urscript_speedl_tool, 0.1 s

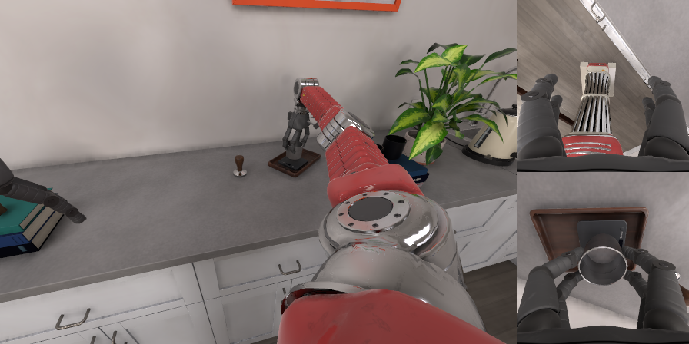R 154 402 802, -7 100 6, -65 0 -76, 50, tips 19 -33 146, 18 33 146, -18 32 146, -18 -33 146. L -347 249 189, 0 100 0, 52 0 86, 126, tips 18 74 147, 18 -74 147, -18 -74 147, -18 74 147. Camera 1406, 0 56 83, 100 0 0

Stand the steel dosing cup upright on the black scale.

speedl(in_tool([0.000, 0.000, 0.000, 0.00, 0.00, 0.00]), a=5) # right
rq_move(184) # right
set_thumb([0.000, 0.000, 0.000]) # right
set_index([0.000, 0.000, 0.000]) # right
set_middle([0.000, 0.000, 0.000]) # right
set_ring([0.000, 0.000, 0.000]) # right
speedl(in_tool([0.000, 0.000, 0.000, 0.00, 0.00, 0.00]), a=5) # left
rq_move(0) # left
set_thumb([0.000, 0.000, 0.000]) # left
set_index([0.000, 0.000, 0.000]) # left
set_middle([0.000, 0.000, 0.000]) # left
set_ring([0.000, 0.000, 0.000]) # left
